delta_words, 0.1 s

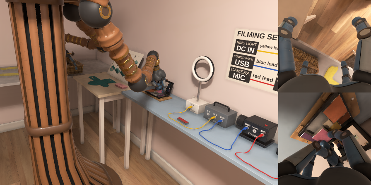R 194 541 1531, 29 94 20, 76 -35 55, 0, tips 0 34 117, 27 0 181, 0 -5 153, -27 -1 181. L -648 493 1815, 0 100 0, 44 0 -90, 195, tips 0 110 179, 110 0 179, 0 -110 179, -110 0 179. Camera 599, 2 35 94, 100 -5 0

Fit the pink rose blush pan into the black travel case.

R down 3 open 1t500500504i494500498m500495496r506500498 L right 0
